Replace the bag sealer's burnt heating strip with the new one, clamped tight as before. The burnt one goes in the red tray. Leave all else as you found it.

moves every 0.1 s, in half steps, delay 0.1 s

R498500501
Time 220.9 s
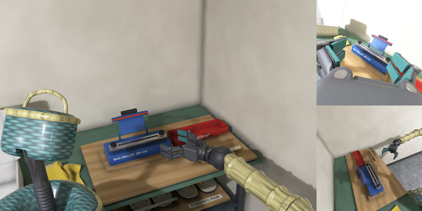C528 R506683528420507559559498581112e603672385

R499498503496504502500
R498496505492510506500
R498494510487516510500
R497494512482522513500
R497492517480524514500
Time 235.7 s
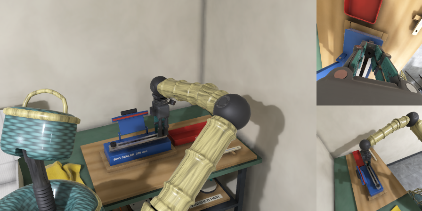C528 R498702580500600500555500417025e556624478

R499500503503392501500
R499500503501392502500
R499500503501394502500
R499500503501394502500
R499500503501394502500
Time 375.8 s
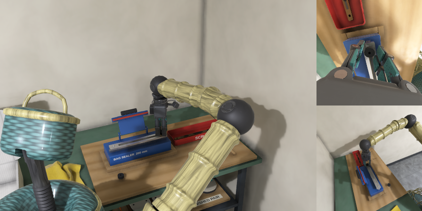C528 R498702580500600500511500401036e560630479

R500500500500394500500
R498500501502394499500
R500500500502394499500
R499500498500394500500
R499500498500394500500e515536509
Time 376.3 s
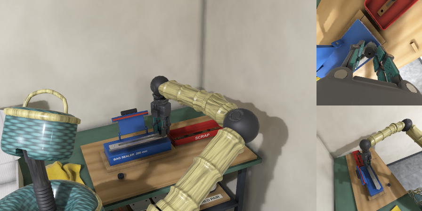C528 R498702580500600501590500456036e564638480

R500502500502394499500
R500502500502392499500
R498500501499394498500
R498498501499394498500
R498500501500394500500e510530507
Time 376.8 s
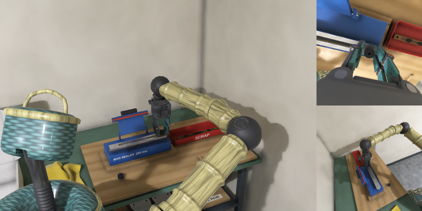C528 R498702580500600500585500552036e566646482

R500500500502394499500
R502500499502396499500
R499498498500398500500
R499500498500398500500
R498502501500398500500e504526509
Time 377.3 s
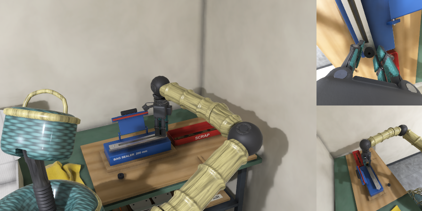C528 R498702580500600500504500600036e569652484

R498500501501398497500
R498500501501398497500
R500500500500398500500
R500502500500398500500e504524505
R500502500502400499500
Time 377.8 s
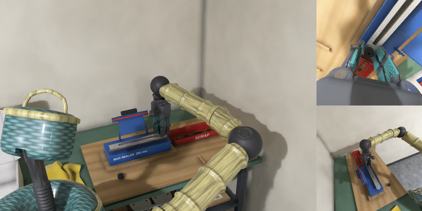C528 R498702580500600500420500560036e570658485

R497498499502400499500
R497498499500410500500
R500500500499448498500
hold
hold
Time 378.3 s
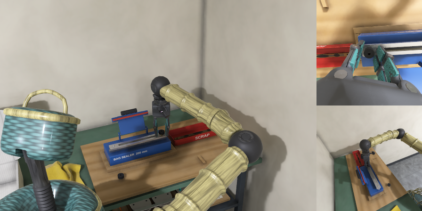C528 R498702581500600500400500494036e570661486

hold
R498500501
R498500501500500500464
hold
hold
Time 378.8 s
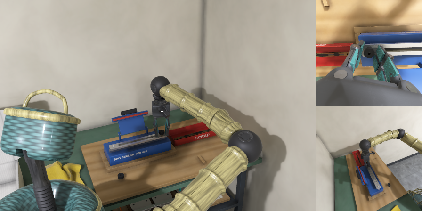C528 R498702580500600500400500495024e570661486

hold
R500500500500512500500
R500500500500550500500e501498497
R500500500500586500500
R500500500501600502500
